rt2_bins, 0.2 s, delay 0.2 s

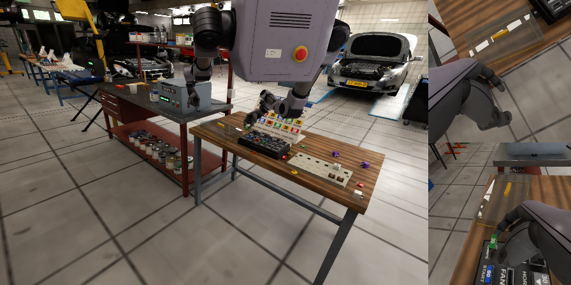R 479 -114 121, -44 40 -80, 84 49 -22, 13, tips 16 28 124, 22 66 125, 5 45 62, -12 43 56, -28 40 50. L 599 256 217, -46 34 -82, -51 65 56, 24, tips 15 -20 124, 23 -73 125, 5 -44 74, -11 -40 66, -27 -38 59. Base. Camera -721 310 631, 88 -14 -46, -14 -99 4

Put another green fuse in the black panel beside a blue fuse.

0 128 128 128 128 128 128 255 128 128 128 128 128 128 128 128 128 128 128 128 128 128 128 128 128 128 128 128 128 192 128 128 128 128 128 128 128 128 128 128 128 128 128 128 128 128 128 128
